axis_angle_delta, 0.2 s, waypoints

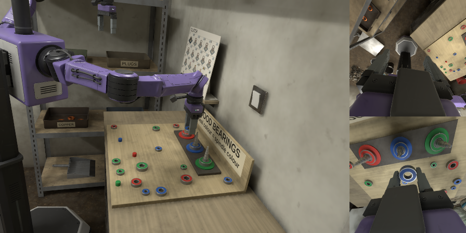R 430 -597 999, 0 1 -100, -59 -81 0, 45. L 492 50 1317, 0 0 -100, 0 -100 0, 94. Base. Camera -412 -1122 1481, 74 54 -40, 62 -78 11

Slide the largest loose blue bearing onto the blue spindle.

right position: 3.9 -1.2 -0.1; rotation: -0.81 -0.58 0.05 0.5; gripper: 3.5
left position: 0.0 0.0 0.0; rotation: -0.42 0.90 0.09 0.1
